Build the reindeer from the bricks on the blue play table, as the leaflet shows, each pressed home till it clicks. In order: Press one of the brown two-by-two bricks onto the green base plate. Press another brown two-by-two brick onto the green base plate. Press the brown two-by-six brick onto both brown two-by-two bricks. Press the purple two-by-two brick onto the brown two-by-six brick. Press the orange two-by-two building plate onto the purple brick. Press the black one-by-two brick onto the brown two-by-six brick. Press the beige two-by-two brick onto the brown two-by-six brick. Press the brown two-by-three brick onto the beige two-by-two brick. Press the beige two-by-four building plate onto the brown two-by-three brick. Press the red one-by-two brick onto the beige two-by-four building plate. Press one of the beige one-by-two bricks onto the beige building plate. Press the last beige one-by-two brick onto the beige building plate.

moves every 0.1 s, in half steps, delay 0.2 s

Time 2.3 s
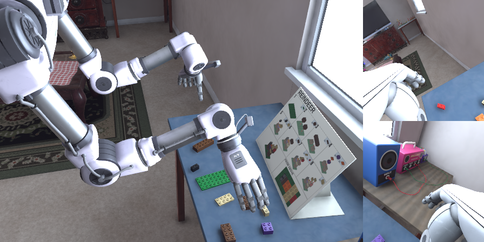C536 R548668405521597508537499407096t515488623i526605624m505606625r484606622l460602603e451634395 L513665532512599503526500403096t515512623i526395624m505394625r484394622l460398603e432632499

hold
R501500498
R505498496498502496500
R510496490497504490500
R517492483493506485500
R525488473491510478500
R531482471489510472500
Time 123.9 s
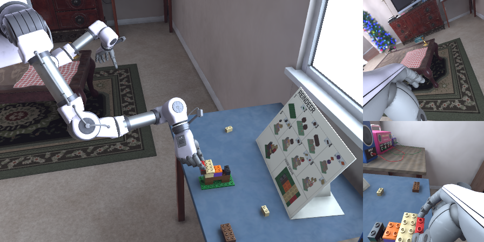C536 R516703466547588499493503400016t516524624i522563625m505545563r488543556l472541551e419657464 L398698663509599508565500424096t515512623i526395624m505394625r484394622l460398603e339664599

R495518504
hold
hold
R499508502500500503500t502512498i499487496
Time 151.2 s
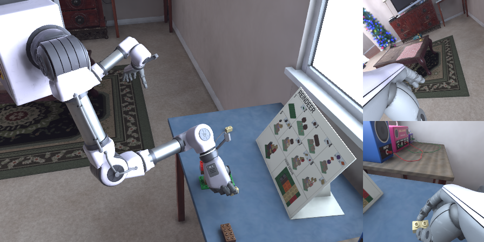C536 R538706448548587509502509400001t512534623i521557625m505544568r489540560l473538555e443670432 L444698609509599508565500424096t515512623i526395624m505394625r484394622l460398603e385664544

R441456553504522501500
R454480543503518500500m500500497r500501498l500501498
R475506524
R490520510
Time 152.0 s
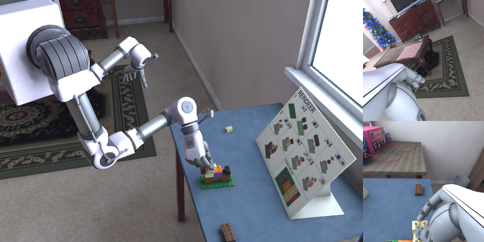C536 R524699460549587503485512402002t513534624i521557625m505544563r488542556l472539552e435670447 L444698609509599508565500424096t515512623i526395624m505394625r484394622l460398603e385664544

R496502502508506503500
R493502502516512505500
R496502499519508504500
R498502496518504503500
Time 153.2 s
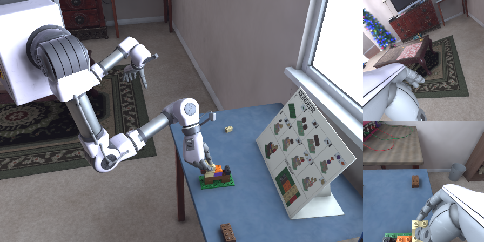C536 R523700461547588511479523405002t514534624i521557625m505545563r488543556l472540551e436670445 L444698609509599508565500424096t515512623i526395624m505394625r484394622l460398603e385664544

R498502503484500498500
R500502503487500498500
hold
R500502500
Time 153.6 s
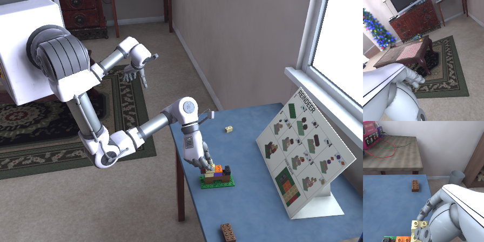C536 R523700461548588501479513403003t515534624i521557625m505545563r488543556l472541550e435670449 L444698609509599508565500424096t515512623i526395624m505394625r484394622l460398603e385664544

R499506502
R498510503
R495514506
R495516506
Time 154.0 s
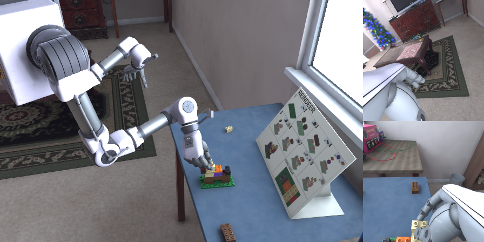C536 R523701462549587500479512403003t515534624i521557625m505545563r488543556l472541550e435670450 L444698609509599508565500424096t515512623i526395624m505394625r484394622l460398603e385664544

hold
hold
hold
R498506499500498503500t503511496i499488495
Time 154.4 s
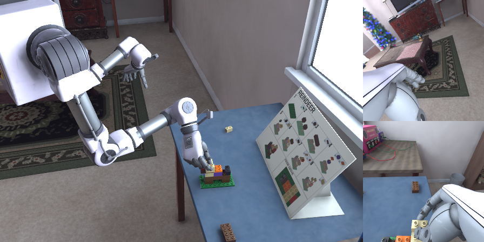C536 R523701462549587500479512403002t515534624i521557625m505545563r488543556l472541550e434670450 L444698609510599508565500424096t515512623i526395624m505394625r484394622l460398603e385664544

R501502496500496503500t499500500i500499500
R502500494t500499500i500501500
R502496497500498500500
R501488498500498500500t501500500i500501500
R500478500t501500500i500501500
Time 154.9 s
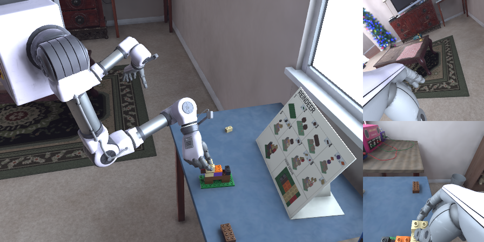C536 R523701461548588501481512402006t514531624i521559625m505545563r488543556l472541550e434670449 L444698609509599508565500424096t515512623i526395624m505394625r484394622l460398603e385665544

R502466501t501496500i501505500m500500501
R510464507500496500500t500492500i501509500m500499505r500498504l500499504
R534476528498488499500t500489500i501512500m500500506r500497506l501497505
R561492549497478498500t499488500i501512500m500500506r500497507l500499505
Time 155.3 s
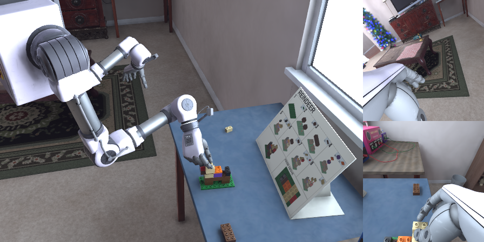C536 R524695462548588502483512402011t515528624i522564625m505544564r488543557l472540551e436670450 L444698609509599508565500424096t515512623i526395624m505394625r484394622l460398603e385664544

R581510565498470496500t500491500i501510500m500500506r500499506l500499505
R590522571498466496500t500494500m500499505r500500504l500499504
R580528564498468496500
R564526552500474497500r500500501
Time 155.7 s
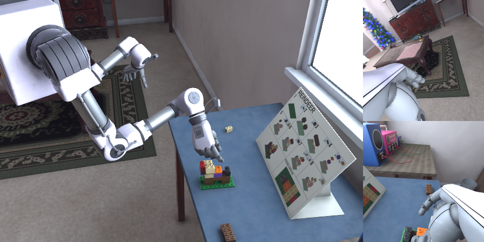C536 R537695473549587509500510401028t515517624i523576625m505544571r489540564l473539557e445667457 L444698609509599508565500424096t515512623i526395624m505394625r484394622l460398603e385664544

R543520536500482497500m500500501l500500501
R528512523500488497500
R513506512
hold
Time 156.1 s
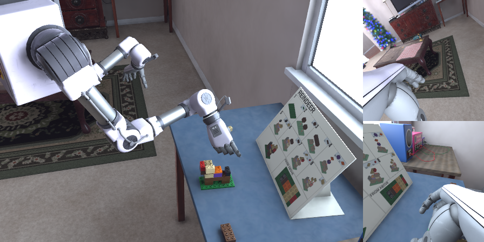C536 R550700484548586516517508402030t515515624i523577625m505543574r489540566l473538559e452664461 L444698609509599508565500424096t515512623i526395624m505394625r484394622l460398603e385664544

hold
hold
B501503500
R500502500 B505511500
B512523499
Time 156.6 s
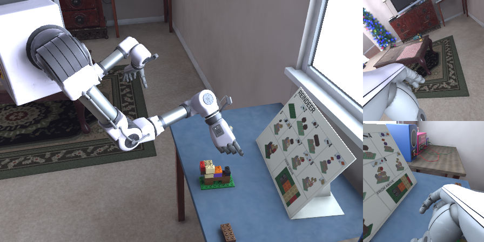C536 R551700484548586516518509402030t515515624i523577625m505543574r489540566l473538560e452664462 L444698609509599508565500424096t515512623i526395624m505394625r484394622l460398603e385664545

B518535498
B522545498
B525551498
B528556498
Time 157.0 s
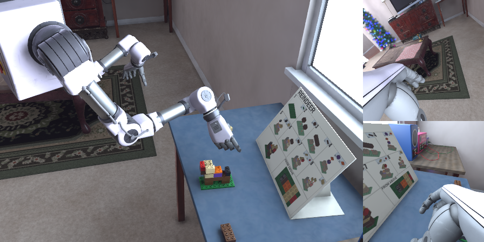C536 R548701496548586516518509402031t515515624i523578625m505543574r489540566l473538560e449664476 L442698621510599508565500424096t515512623i526395624m505394625r484394622l460398603e382664559

B528556498
B527555498
B525550498
B521542498
